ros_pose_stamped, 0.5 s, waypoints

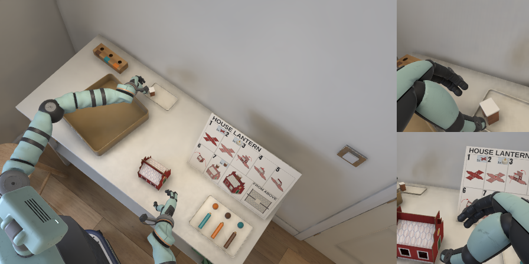R 526 -57 192, -4 67 -74, 98 16 9, 46, tips 13 10 104, 18 68 105, 3 69 105. L 738 451 101, 50 -13 -86, -24 -97 1, 45, tips 13 -11 105, 18 -68 105, 4 -68 105. Base. Camera 369 -371 1549, 28 31 -91, 83 -55 7
right_pose: {position: {x: 0.5256, y: -0.0574, z: 0.1916}, orientation: {x: -0.592, y: -0.720, z: -0.265, w: 0.245}}
right_gripper: {position: 0.0456}
right_thumb: {thumb_x: 0.0125, thumb_y: 0.0102, thumb_z: 0.1042}
right_index: {index_x: 0.0179, index_y: 0.0684, index_z: 0.1053}
right_middle: {middle_x: 0.0032, middle_y: 0.0685, middle_z: 0.1052}
left_pose: {position: {x: 0.7381, y: 0.4506, z: 0.1006}, orientation: {x: 0.957, y: -0.115, z: 0.265, w: 0.037}}
left_gripper: {position: 0.0452}
left_thumb: {thumb_x: 0.0129, thumb_y: -0.0105, thumb_z: 0.1047}
left_index: {index_x: 0.0176, index_y: -0.0684, index_z: 0.1053}
left_middle: {middle_x: 0.0036, middle_y: -0.0682, middle_z: 0.1053}
base: {forward: 0.0000, left: 0.0000, turn_left: 0.000}

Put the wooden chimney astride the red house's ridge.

right_pose: {position: {x: 0.5256, y: -0.0575, z: 0.1915}, orientation: {x: -0.592, y: -0.720, z: -0.265, w: 0.245}}
right_gripper: {position: 0.0457}
right_thumb: {thumb_x: 0.0126, thumb_y: 0.0095, thumb_z: 0.1042}
right_index: {index_x: 0.0179, index_y: 0.0686, index_z: 0.1053}
right_middle: {middle_x: 0.0033, middle_y: 0.0692, middle_z: 0.1052}
left_pose: {position: {x: 0.7737, y: 0.4537, z: 0.0300}, orientation: {x: 0.957, y: -0.115, z: 0.265, w: 0.037}}
left_gripper: {position: 0.0457}
left_thumb: {thumb_x: 0.0131, thumb_y: -0.0102, thumb_z: 0.1048}
left_index: {index_x: 0.0175, index_y: -0.0689, index_z: 0.1053}
left_middle: {middle_x: 0.0036, middle_y: -0.0680, middle_z: 0.1048}
base: {forward: -0.0001, left: 0.0001, turn_left: 0.000}
